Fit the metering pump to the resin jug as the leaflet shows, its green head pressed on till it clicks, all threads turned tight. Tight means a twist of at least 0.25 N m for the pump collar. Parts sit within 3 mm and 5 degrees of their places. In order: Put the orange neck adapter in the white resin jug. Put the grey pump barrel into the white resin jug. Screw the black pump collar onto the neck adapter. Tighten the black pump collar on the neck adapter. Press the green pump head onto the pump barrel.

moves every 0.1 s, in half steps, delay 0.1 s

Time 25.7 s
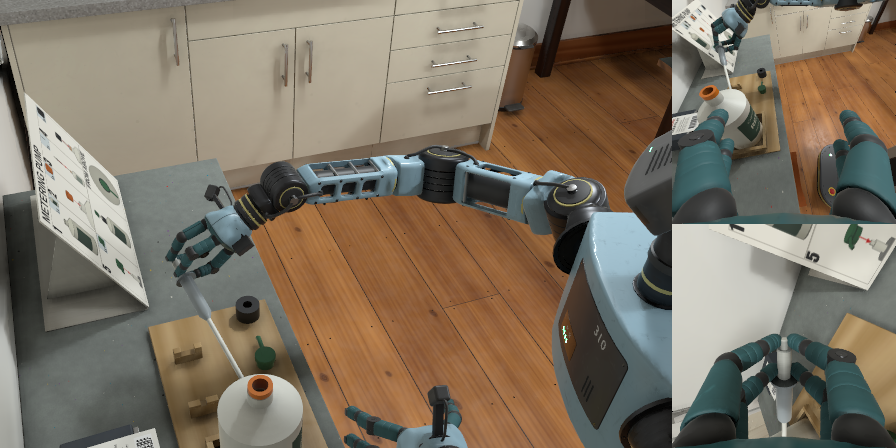C541 R449721476422549461527582550004t519491631i519510631m481513631r481487631e564705523 L535707389476554581597511521112t519566631i519434631m481434631r481566631e588735314

R511408485522468529500
R512412483521470531500
R510412482521470531500
R511414479520472533500
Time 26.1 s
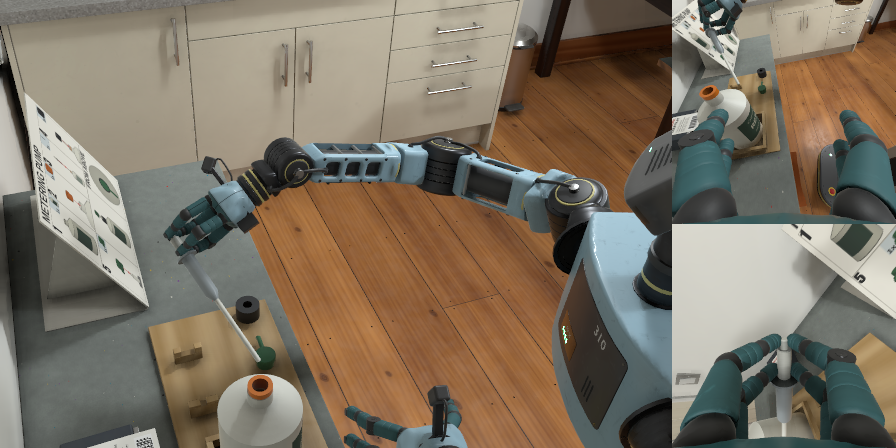C541 R450706473422541452503578563004t519491631i519510631m481513631r481487631e564702524 L535707389476554581597511521112t519566631i519434631m481434631r481566631e588735314

R514414478522472534500
R517418472522474534500
R519416471521474536500
R522416466520474535500
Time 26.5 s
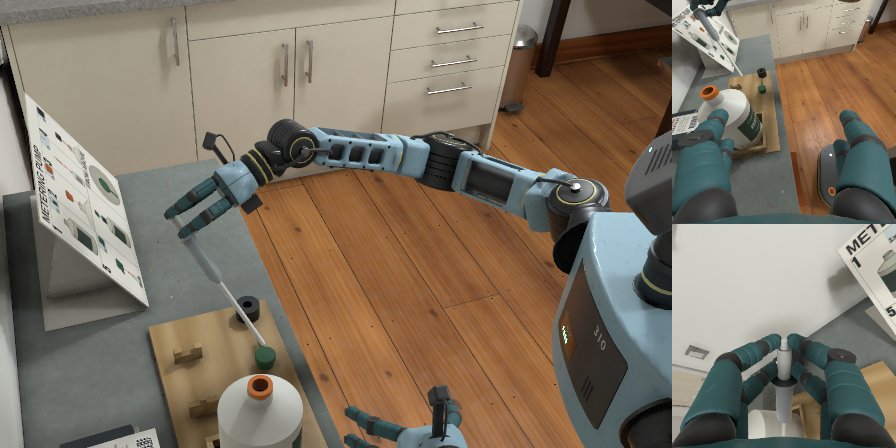C541 R452692469423532445478567571004t519491631i519510631m481513631r481487631e563700524 L535707389476554581597511521112t519566631i519434631m481434631r481566631e588735314

R524418460520474535500
R528420456519476537500
R531420450519476537500
R536420444518478539500
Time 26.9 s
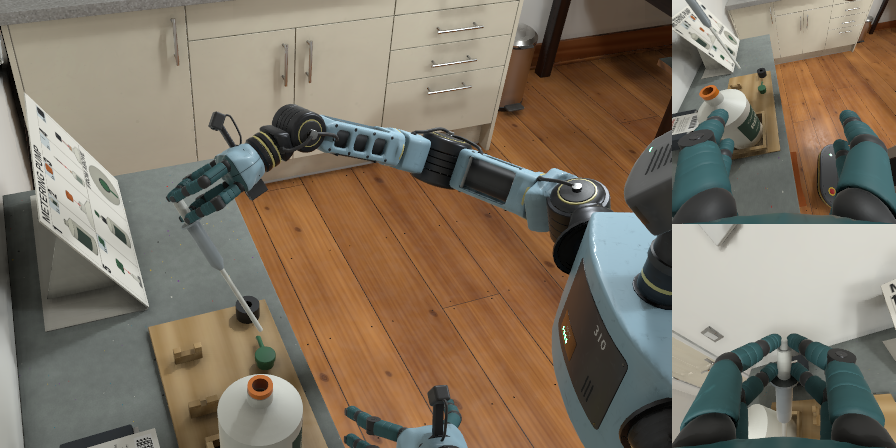C541 R457678462426523437455552573004t519491631i519510631m481513631r481487631e562698523 L535707389476554581597511521112t519566631i519434631m481434631r481566631e588735314

R541422437518478539500i500486493
R546424431517480540500
R550426421517480540500
R556430411517482540500
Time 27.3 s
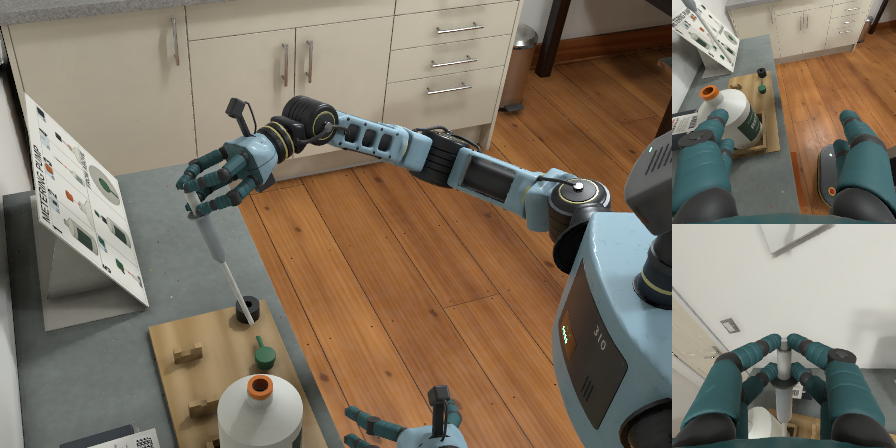C541 R464665451429513430437532571004t519491631i519510631m481513631r481487631e560697521 L535707389476554581597511521112t519566631i519434631m481434631r481566631e588735314

R561434402515482540500
R566442396514484537500
R570452391512486533500
R570464391509488528500
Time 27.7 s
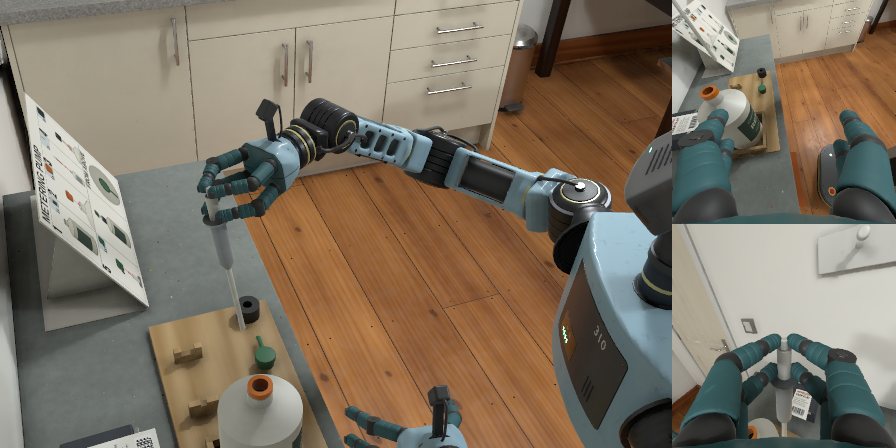C541 R474655434434505425426510566004t519491631i519510631m481513631r481487631e557695518 L535707389476554581597511521112t519566631i519434631m481434631r481566631e588735314

R570478391507490523500
R563488401504494515500
R555498415502496510500
R543502436
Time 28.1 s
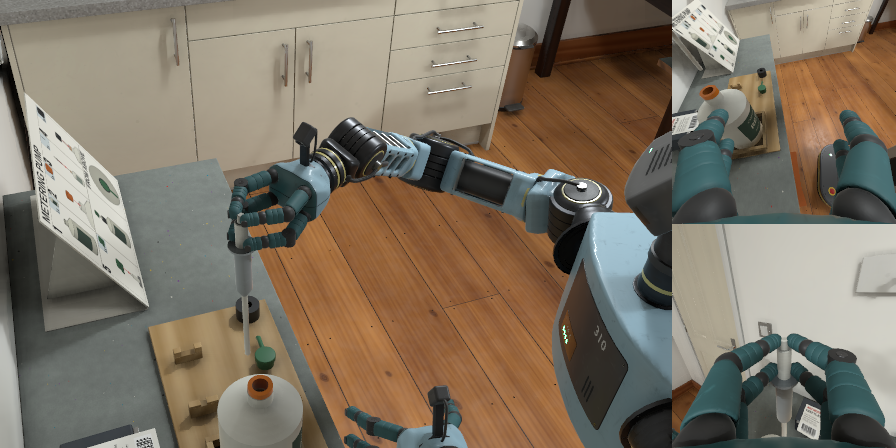C541 R485652417437501423423500563004t519491631i519510631m481513631r481487631e554694513 L535707389476554581597511521112t519566631i519434631m481434631r481566631e588735314

R533504455e488500482
R520502474
hold
hold
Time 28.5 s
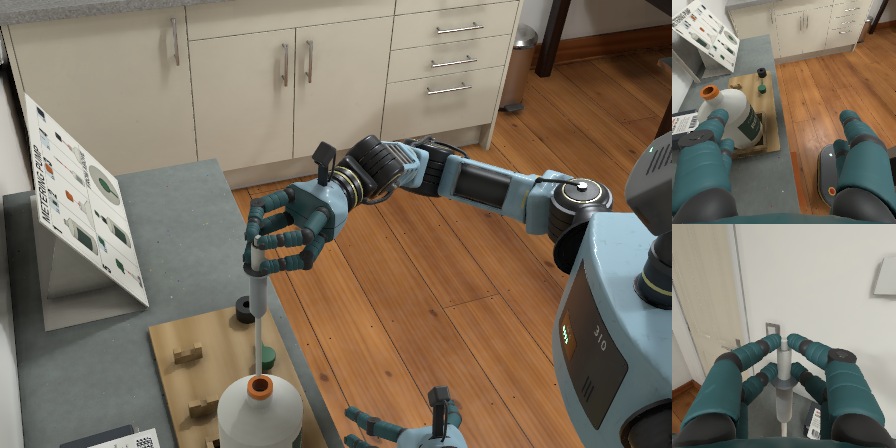C541 R488653411437500422422499563004t519491631i519510631m481513631r481487631e552694511 L535707389476554581597511521112t519566631i519434631m481434631r481566631e588735314

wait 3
R504500502
hold
R503500503
R503500503
hold
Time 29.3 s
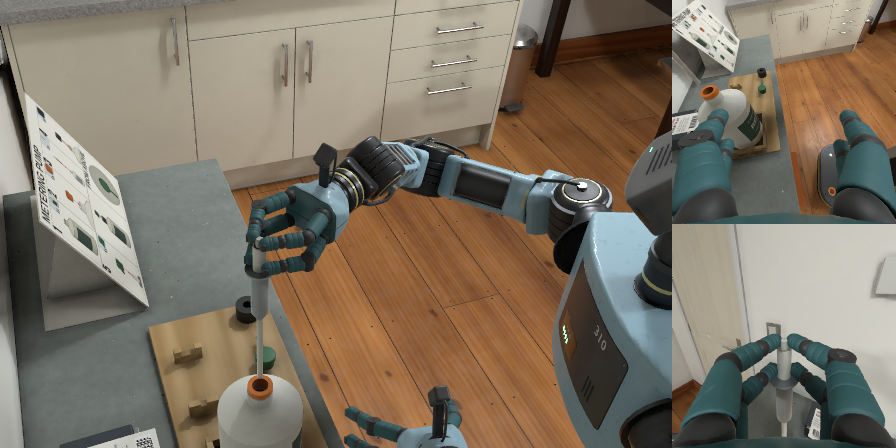C541 R488653411437500422422499563004t519491631i519510631m481513631r481487631e552694511 L535707389476554581597511521112t519566631i519434631m481434631r481566631e588735314

hold
hold
R503506499
R501514498502500501500
R500536500
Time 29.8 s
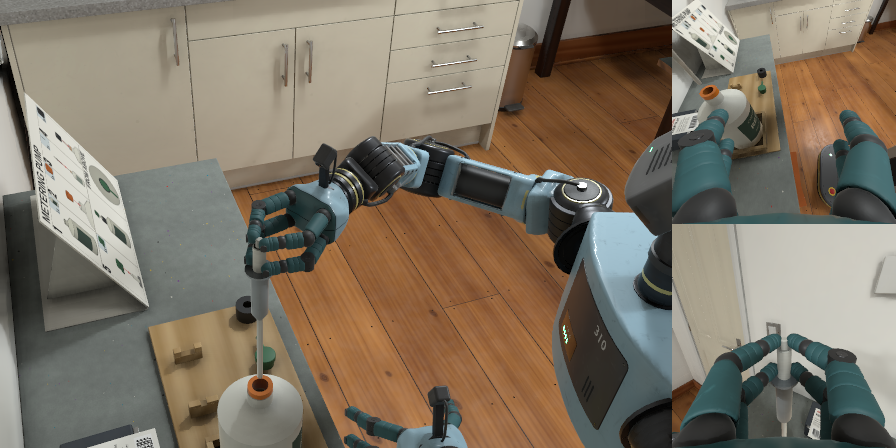C541 R488654411437500422422499563004t519491631i519510631m481513631r481487631e552695511 L535707389476554581597511521112t519566631i519434631m481434631r481566631e588735314

R500556500
R502576501
R502588501
R502594501
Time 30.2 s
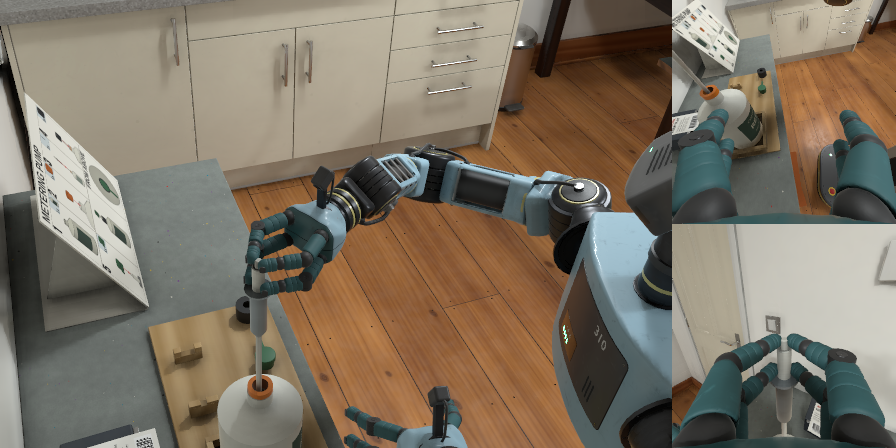C541 R488666411437500422422499563004t519491631i519510631m481513631r481487631e555701513 L535707389476554581597511521112t519566631i519434631m481434631r481566631e588735314

R503596499
R502596501
R504596500
R504596502
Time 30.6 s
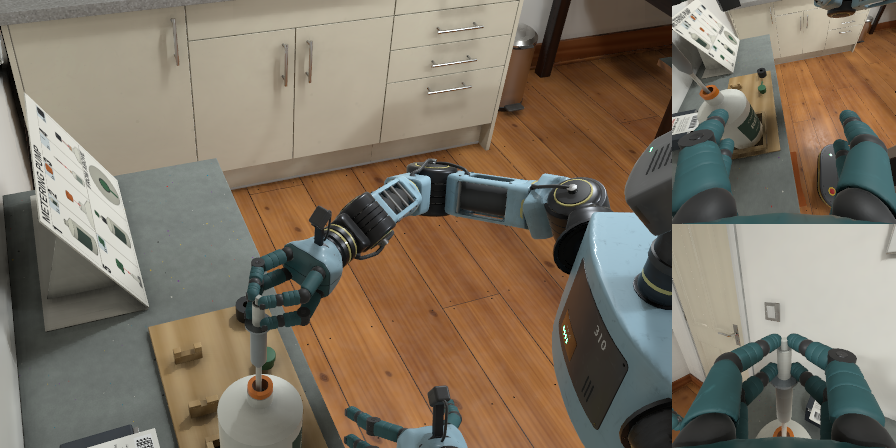C541 R488682411437500422422499563004t519491631i519510631m481513631r481487631e559710515 L535707389476554581597511521112t519566631i519434631m481434631r481566631e588735314

R502596501
R502596501
R503594499
R503584499
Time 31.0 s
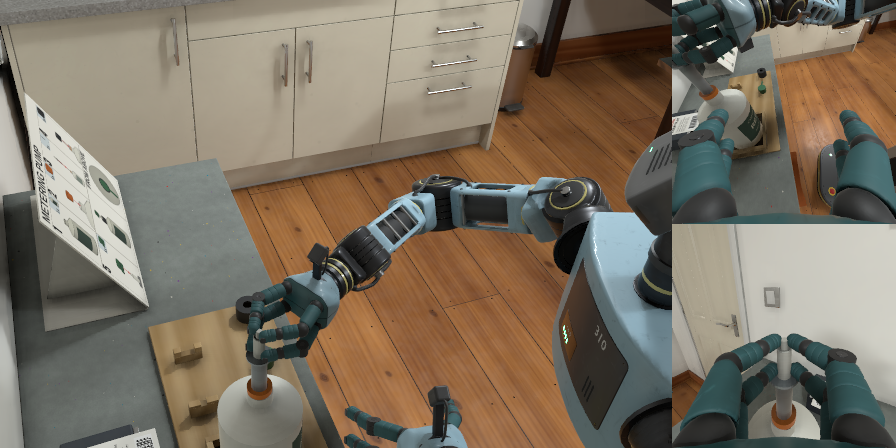C541 R488698411437500422422499563004t519491631i519510631m481513631r481487631e564719515 L535707389476554581597511521112t519566631i519434631m481434631r481566631e588735314

R503572499
R502556501
R502540501
R502524501
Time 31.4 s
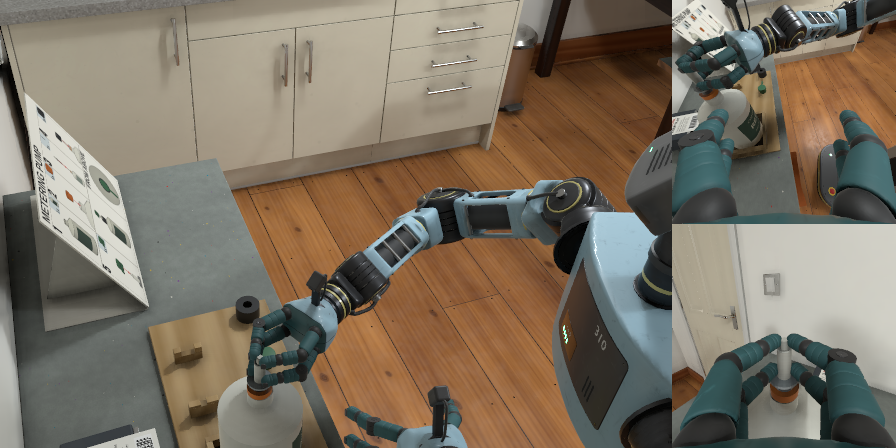C541 R488709411437500422422499563004t519491631i519510631m481513631r481487631e567724514 L535707389476554581597511521112t519566631i519434631m481434631r481566631e588735314

hold
hold
hold
Rt500504499i500492497m500492497r500508497
Rt499500500i500499500m500499500r500499500
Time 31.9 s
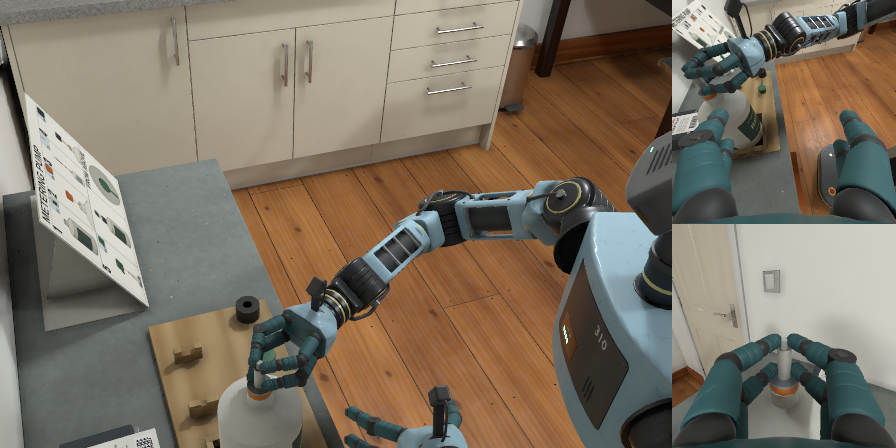C541 R488710411437500422422499563004t519491631i519510631m481513631r481487631e567725514 L535707389476554581597511521112t519566631i519434631m481434631r481566631e588735314

Rt500498500i500502500m500502500r500498500
Rt500496500i500504500m500504500r500496500
Rt500489500i500511500m500510500r500490500
Rt500488500i500511500m500512499r500488500
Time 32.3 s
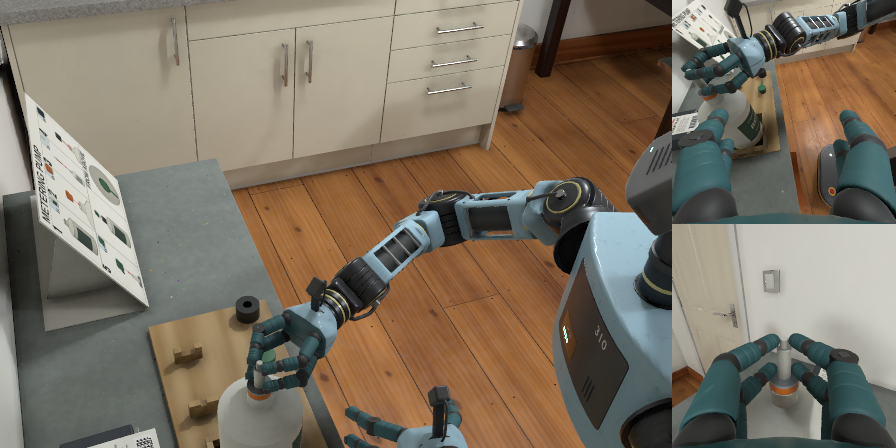C541 R488710411437500422422499563018t518483631i519517631m481520632r481481631e567725514 L535707389476554581597511521112t519566631i519434631m481434631r481566631e588735314

Rt500491500i500508500m500511499r500488499
Rt500497500m500504499r500493499
Rm500499500r500501500
Rm500497500r500504500
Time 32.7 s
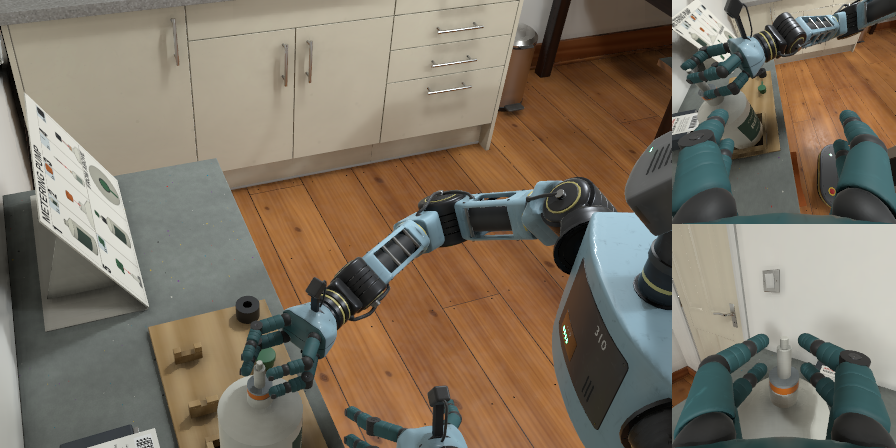C541 R488710411437500422422499563029t518477631i519523631m481526631r481472631e567725514 L535707389476554581597511521112t519566631i519434631m481434631r481566631e588735314

Rm500497500
hold
hold
R515498522502500501500t500491500i500509500m500508500r500492500
R526496546504502500500
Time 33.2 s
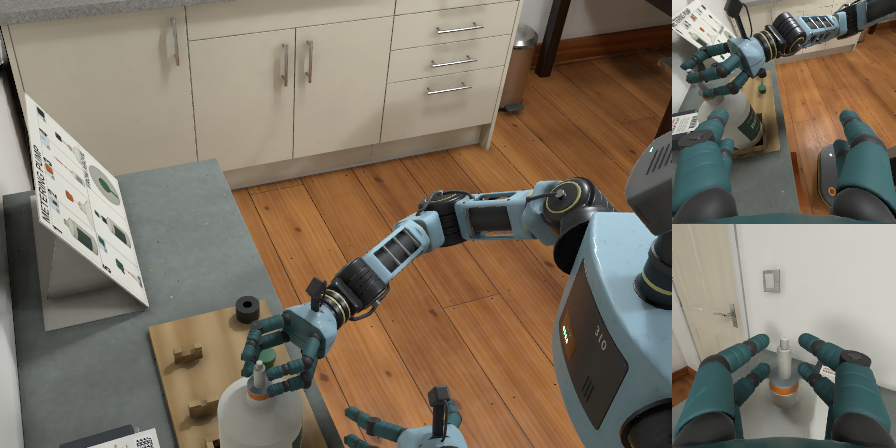C541 R489710412437501422422498563037t518473631i519526631m481526631r481473631e568725515 L534707389476554581597511521112t519566631i519434631m481434631r481566631e588735314

R517500580513506499500t500492500
R498506600522510499500
R461512603532514497500
R430518596539516495500
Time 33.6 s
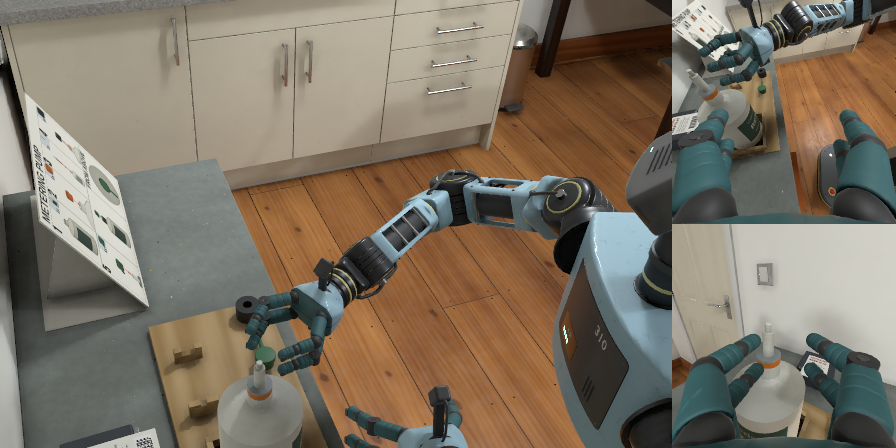C541 R488711426433509426425492566047t518468631i519531631m481531631r481468631e573716525 L535707389476554581597512521112t519566631i519434631m481434631r481566631e588735314

R406520581542518494500
R395522570543518493500e455444487
R401522561543516491500
R413524558544514489500
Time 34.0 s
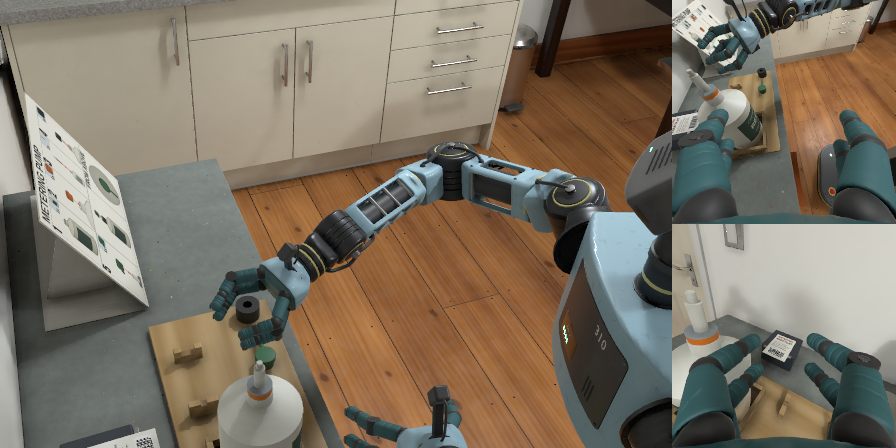C541 R469716440427530439432476569047t518468631i519532631m481531631r481468631e567705525 L534707389476554581597511521112t519566631i519434631m481434631r481566631e588735314

R431524557545514487500
R445524556544514484500
R459522554545512483500
R470522553544510480500
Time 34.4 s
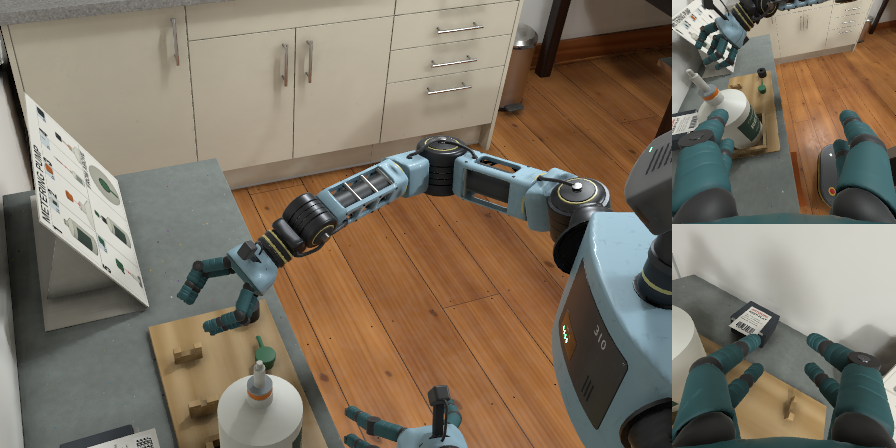C541 R460721448426548452434466567047t518468631i519532631m481532631r481468631e561700521 L535707389476554581597511521112t519566631i519434631m481434631r481566631e588735314

R483522554543508477500
R492522553541508476500
R502522555540506474500
R508522556539506471500
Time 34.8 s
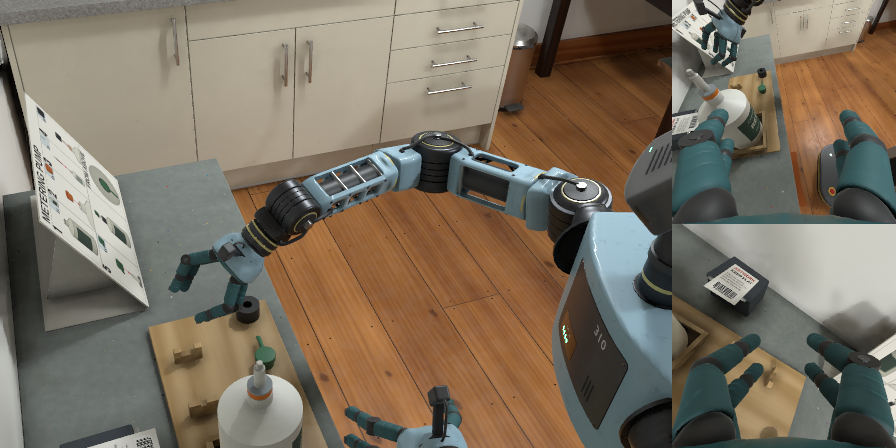C541 R457725458432567469432459560047t518468631i519532631m481532631r481468631e557695518 L535707389476554581597511521112t519566631i519434631m481434631r481566631e588735314

R517522556536504468500
R522522555534502467500
R530524557531500464500
R533526558528500462500
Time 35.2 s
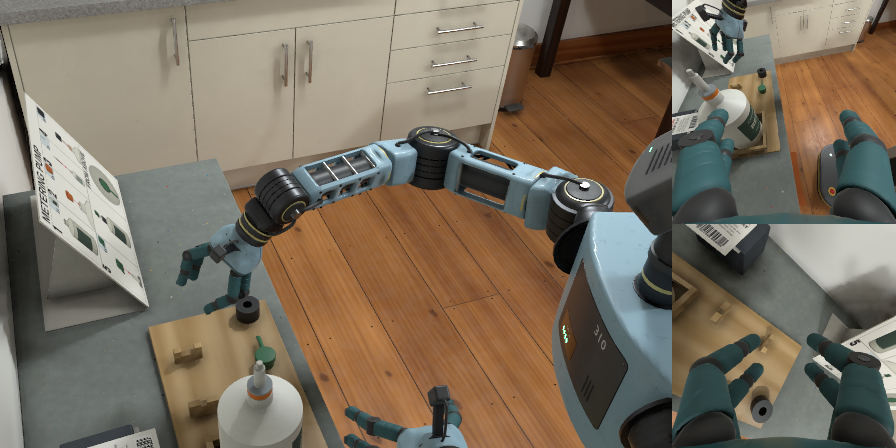C541 R460730468446583485425460553047t518468631i519532631m481532631r481468631e555692516 L535707389476554581597511521112t519566631i519434631m481434631r481566631e588735314

R537526560524498460500
R538530558521498457500
R539534561519496456500
R539540561516496454500
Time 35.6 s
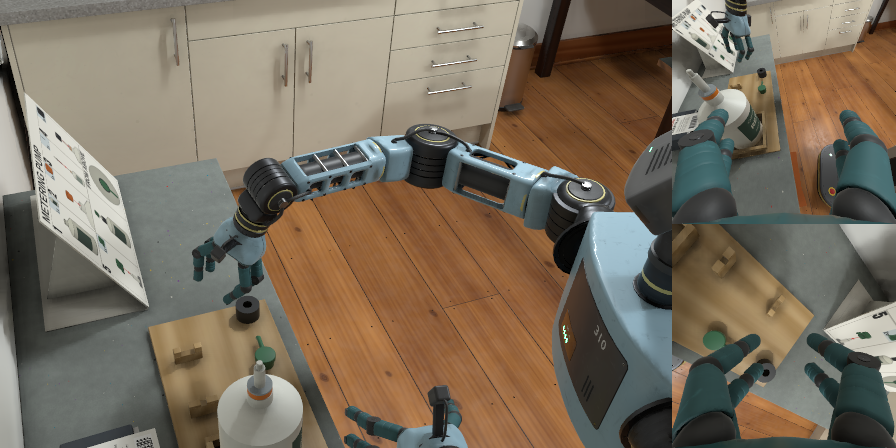C541 R466735478467594496416473547047t518468631i519532631m481532631r481468631e554690514 L535707389476554581597511521112t519566631i519434631m481434631r481566631e588735314

R539548561511494455500
R538556558507494455500
R533564549503496462500
R526564540499496471500
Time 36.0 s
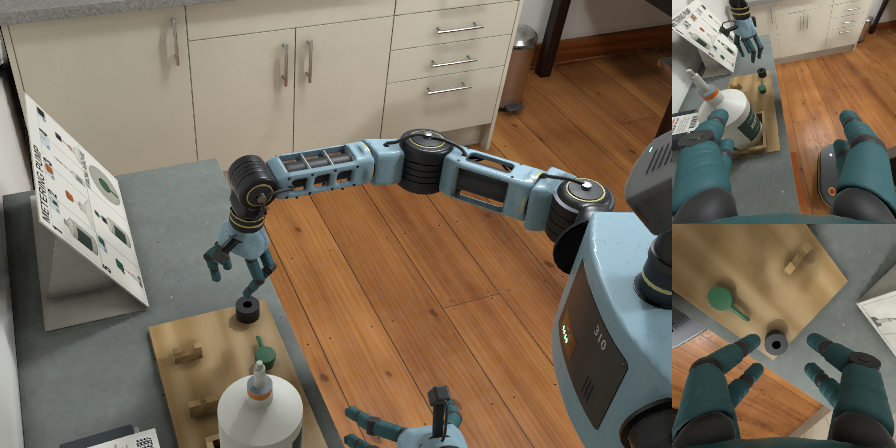C541 R473744488492600500410492543047t518468631i519532631m481532631r481468631e551691510 L535707389476554581597511521112t519566631i519434631m481434631r481566631e588735314

R517556525499498482500
R511544514
R507526505502500496500
hold
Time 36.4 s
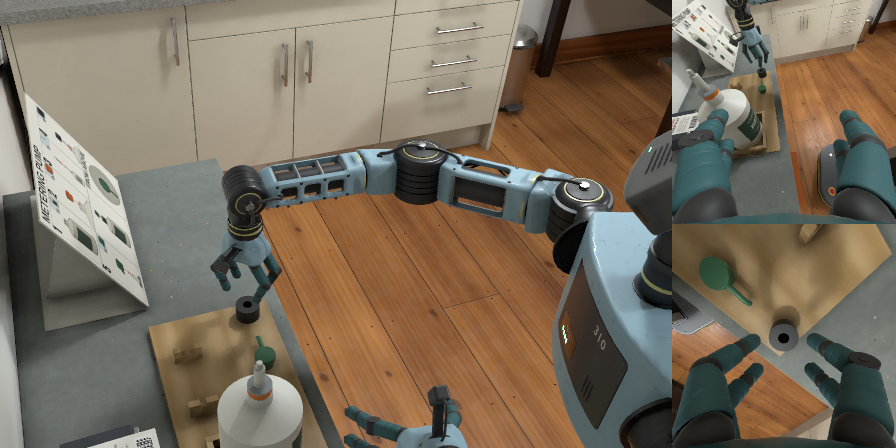C541 R475752492500600500409500542047t518468631i519532631m481532631r481468631e550694508 L535707389476554581597511521112t519566631i519434631m481434631r481566631e588735314

hold
hold
hold
R503518499t500503500i500496500m500497500r500504500
R503540499t500506499i500491499m500491499r500509499
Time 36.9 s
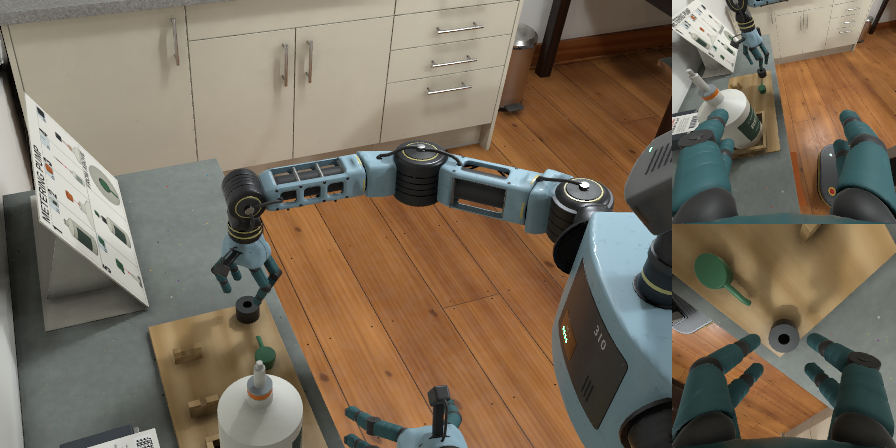C541 R475753492500600500410500543047t518468631i519531631m481531631r481469631e550695507 L535707389476554581597511521112t519566631i519434631m481434631r481566631e588735314

R503558499t500502500i500497500m500497500r500503500
R503562499t500499500i500502500m500501500r500498500
R503554499
R503540499
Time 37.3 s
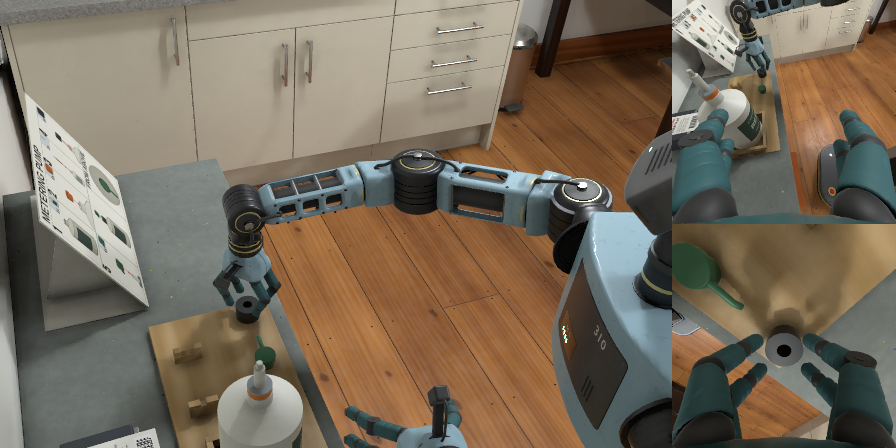C541 R475763492500600500410500543043t518470631i519529631m481529631r481471631e550699505 L534707389476554581597511521112t519566631i519434631m481434631r481566631e588735314

R503522499499500502500
hold
hold
Rt500505500i500495500m500496500r500504500
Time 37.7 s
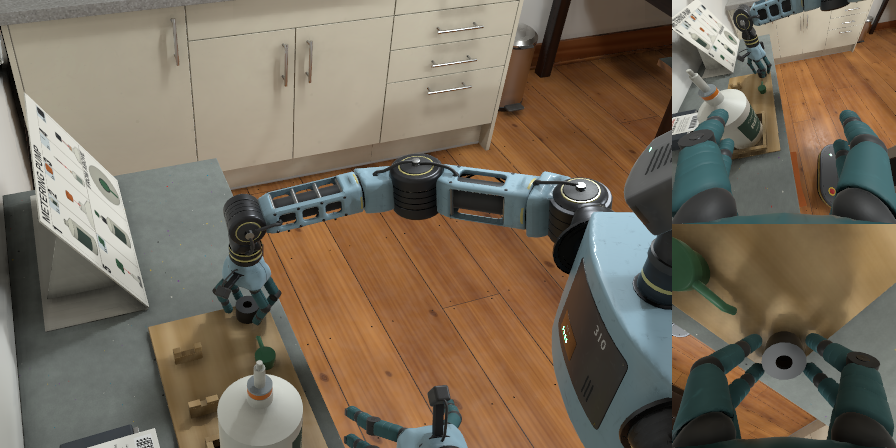C541 R475766491500600500409500543044t518470631i519530631m481530631r481470631e550700505 L535707389476554581597511521112t519566631i519434631m481434631r481566631e588735314

hold
Rt500505500i500495500m500496500r500504500
Rt500505500i500495500m500496500r500504500
Rt500505500i500495500m500496500r500504500
Rm500496500r500504500
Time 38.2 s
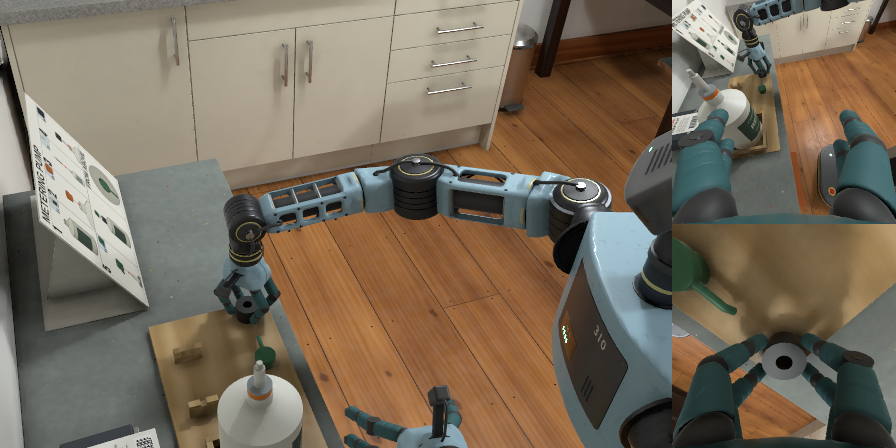C541 R475766491500600500410500543030t518477631i519524631m481525631r481475631e550700505 L535707389476554581597511521112t519566631i519434631m481434631r481566631e588735314

Rt500501500i500499500m500499500r500501500
Rt500508497i500487496m500488497r500512497
Rt500516494i500476490m500476491r500523491
Rt500518493i500473488m500473489r500526489
Rt500514495i500479492m500479492r500520493
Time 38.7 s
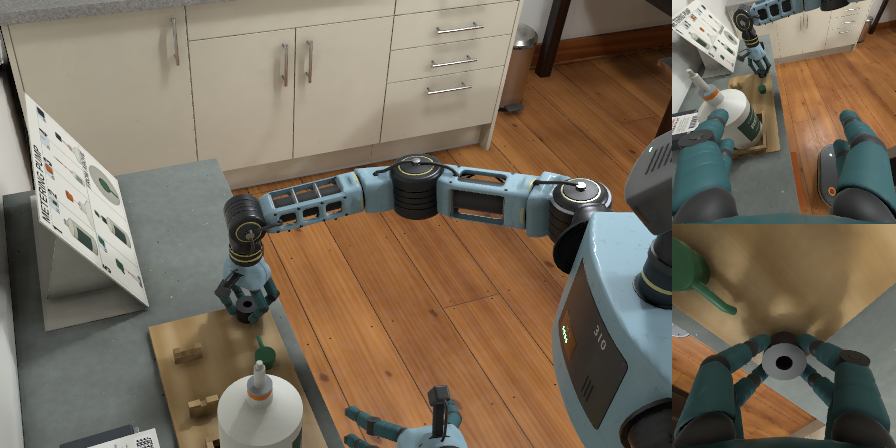C541 R475766491500600500410500543024t519480630i519520630m481522630r481478630e550700505 L535707389476554581597511521112t519566631i519434631m481434631r481566631e588735314

Rt500508497i500486495m500486495r500513496
Rt500507498i500487496m500487496r500512496
Ri500488496
hold
R504494502t499508498 L503494499
R504484502e498484495 L503482499e497484501
R502466501e498466495 L503466499e500466500
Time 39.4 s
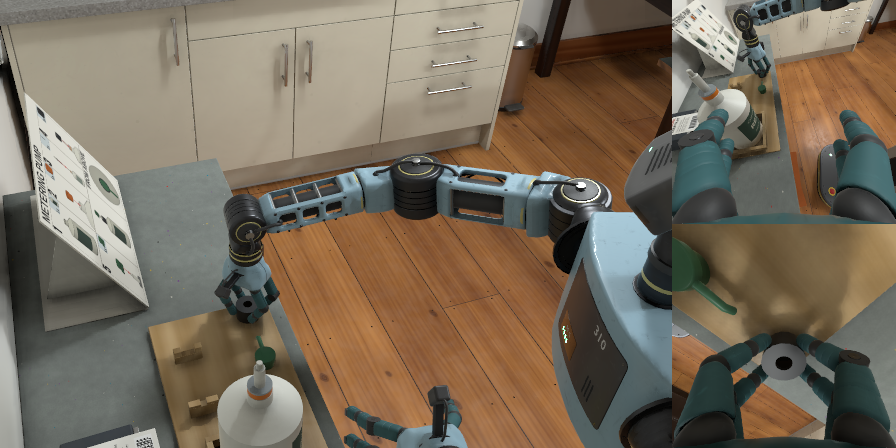C541 R475766492500600500409500543025t519480630i519520630m481522630r481478630e550700505 L535707389476554581597511521112t519566631i519434631m481434631r481566631e588734314

R503448499e498450495 L502448501e497450501
R503434499e497442497 L504436500e491440500
R504432500t499507498i500489497m500488496r500512497e499442497 L504434500e491440500
R504438500e497444497 L503438499e494442499
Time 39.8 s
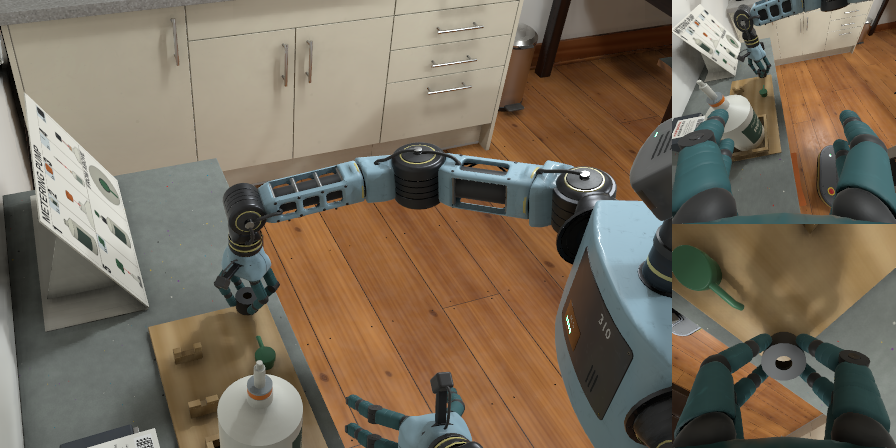C541 R475758491500600500410500543024t519480630i519520630m481522630r481478630e550690506 L535698389476554581597511521112t519566631i519434631m481434631r481566631e587725314

R503444499t499506498i500490497r500511497e498446495 L502446501e497446501
R503448499e496448494 L502450501e500448500
R503450499m501489497e497450492 L502452501e502450501
R504458502r501510497e497454492 L503458499e508454501
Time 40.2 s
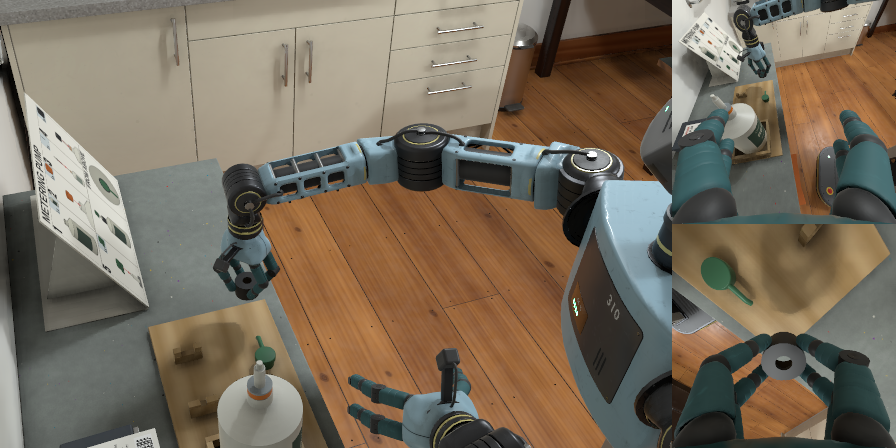C541 R475748491500600500410500543024t519480630i519520630m481522630r481478630e550681506 L535689389476554581597511521112t519566631i519434631m481434631r481566631e587716314

R504472500e497468492 Le508468501
hold
R503496499
hold
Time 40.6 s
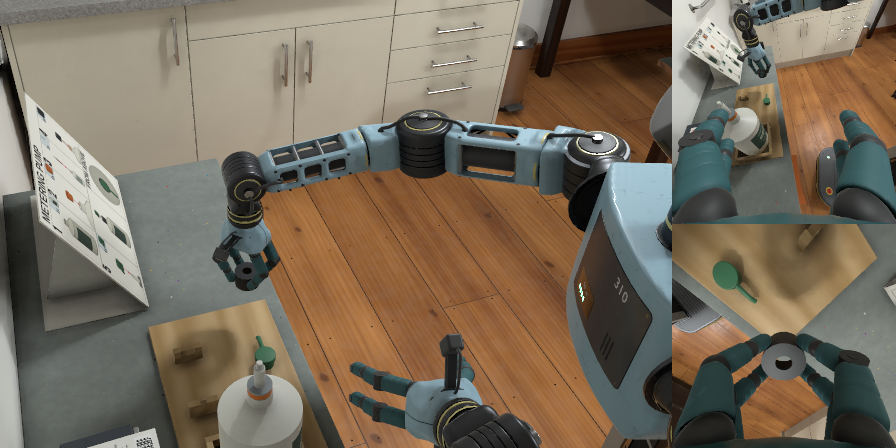C541 R475744491500600500410500543024t519480630i519520630m481522631r481478630e550677505 L535685389476554581597512521112t519566631i519434631m481434631r481566631e589712314

hold
hold
hold
R504472500
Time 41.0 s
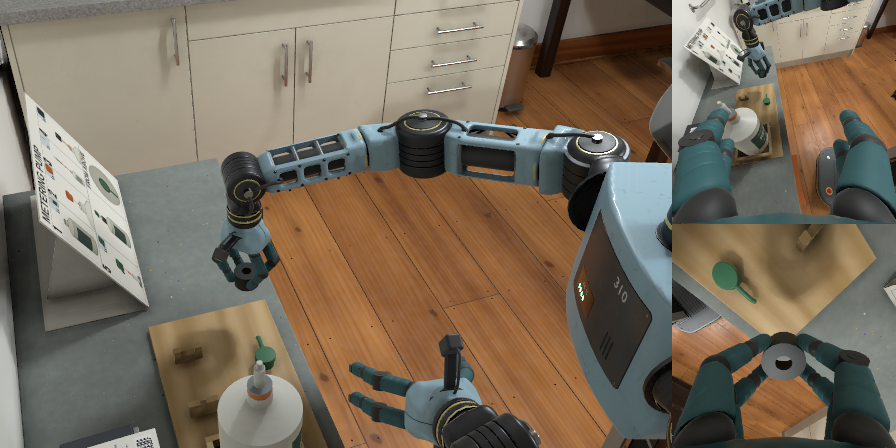C541 R475744491500600500410500543024t519480630i519520630m481522631r481478630e550677505 L535685389476554581597511521112t519566631i519434631m481434631r481566631e589712314

R503444497
R503408493
R505386483
R508374473t499507498i501489496m501486495r501513496
